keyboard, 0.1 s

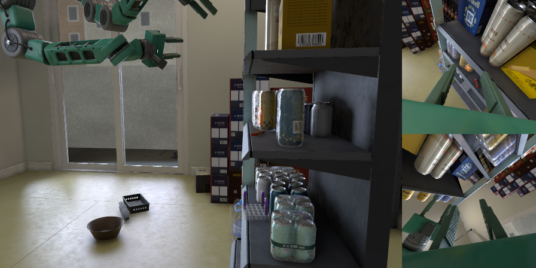R -75 -153 1109, 73 -12 67, -23 88 41, 44. L 36 -279 1168, 69 59 42, 52 0 -85, 53. Base. Camera 497, 0 14 99, 100 1 0

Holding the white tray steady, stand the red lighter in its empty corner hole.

R> a13 f11 w9 k4 q3 l2
